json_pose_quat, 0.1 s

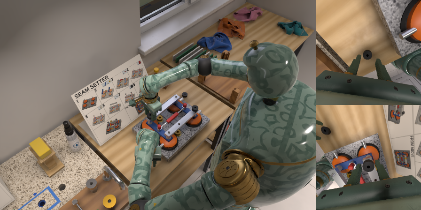R 494 -31 149, -1 0 -100, 93 -37 -1, 40. L 396 155 61, 0 -1 -100, -86 -50 1, 43. Base. Camera 114 613 1123, 30 -57 -77, -87 -49 2
{"right": {"position": [0.494, -0.031, 0.149], "rotation": [0.003, -0.828, -0.561, 0.004], "gripper": 0.040}, "left": {"position": [0.396, 0.155, 0.061], "rotation": [0.004, 0.867, -0.498, -0.001], "gripper": 0.043}, "base": [0.000, 0.000, 0.000]}

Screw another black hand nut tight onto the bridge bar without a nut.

{"right": {"rotation": [0.002, -0.662, -0.749, 0.004]}}
